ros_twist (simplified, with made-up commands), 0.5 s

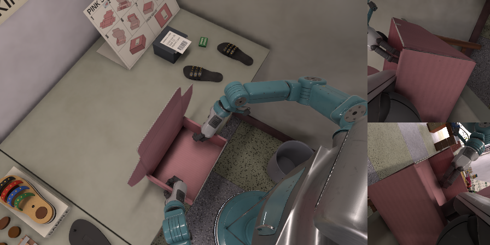R 472 -125 844, 42 5 -91, -6 100 3, 24, tips 15 27 125, 21 67 125, 4 66 125. L 460 122 824, 57 4 -82, -6 100 1, 8, tips 15 -35 124, 21 -58 125, 4 -59 125. Base. Camera 318 219 1818, 22 -32 -92, -85 -53 -1

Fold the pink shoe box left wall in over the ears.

right_twist: {linear: {x: -0.002, y: 0.001, z: -0.021}, angular: {x: 0.01, y: -0.07, z: 0.00}}
right_gripper: {position: 0.025}
right_thumb: {thumb_x: 0.000, thumb_y: 0.000, thumb_z: 0.000}
right_index: {index_x: 0.000, index_y: 0.000, index_z: 0.000}
right_middle: {middle_x: 0.000, middle_y: 0.000, middle_z: 0.000}
left_twist: {linear: {x: 0.000, y: 0.000, z: 0.000}, angular: {x: 0.00, y: 0.00, z: 0.00}}
left_gripper: {position: 0.004}
left_thumb: {thumb_x: 0.000, thumb_y: 0.000, thumb_z: 0.000}
left_index: {index_x: 0.000, index_y: 0.002, index_z: 0.001}
left_middle: {middle_x: 0.000, middle_y: 0.000, middle_z: 0.000}
cmd_vel: {linear: {x: 0.000, y: 0.000}, angular: {z: 0.000}}
